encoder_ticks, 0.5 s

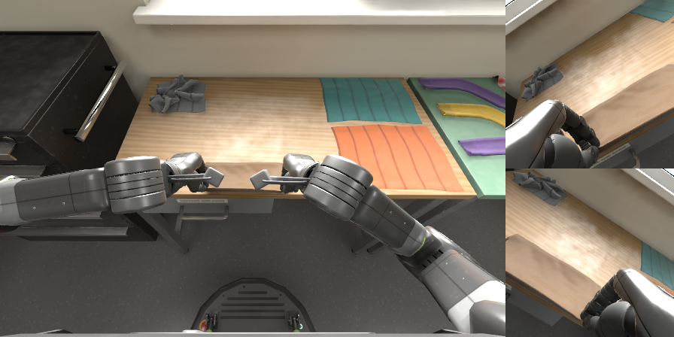R joints 35 25 -48 140 16 -111 64, 355 -74 877, 0 14 -99, 100 0 0, 0, tips 10 45 124, 17 51 126, 4 53 128, -13 47 122, -28 49 109. L joints 60 49 -72 142 33 -91 86, 360 119 875, 0 -14 -99, -100 0 0, 0, tips 15 -45 122, 21 -55 125, 5 -56 124, -13 -52 122, -27 -53 109. Torso joints 259. Base. Head 0 52. Camera 100 1 1336, 56 0 -83, 0 -100 0
2441,2333,1505,3641,2232,787,2771,0,10,45,124,17,51,126,4,53,128,-13,47,122,-28,49,109,2734,2606,1224,3662,2427,1014,3026,0,15,-45,122,21,-55,125,5,-56,124,-13,-52,122,-27,-53,109,259,0,0,2048,2048,2639

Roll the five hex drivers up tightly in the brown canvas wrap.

2391,2358,1474,3635,2184,843,2778,0,17,65,115,19,36,120,5,42,122,-12,47,121,-28,50,109,2687,2612,1190,3656,2356,1042,3035,0,17,-56,117,20,-45,121,4,-54,123,-13,-52,122,-27,-53,109,259,0,0,2048,2047,2639
